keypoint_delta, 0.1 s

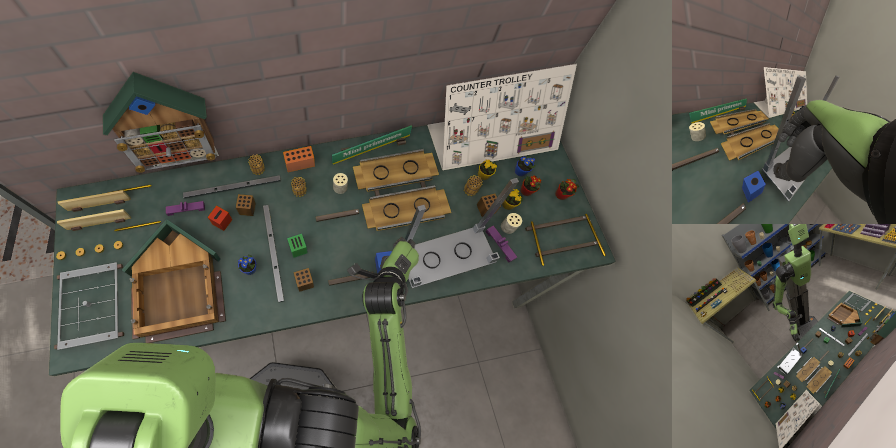R 135 1098 373, -10 93 35, 69 -18 70, 35, tips 11 23 124, 21 73 126, 4 73 125, -10 36 60. Base. Camera 1381, -1 92 38, 100 1 0

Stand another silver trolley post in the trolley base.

R501501499500500501500499501t500499500i500500500m501500500r500500500 B505500514
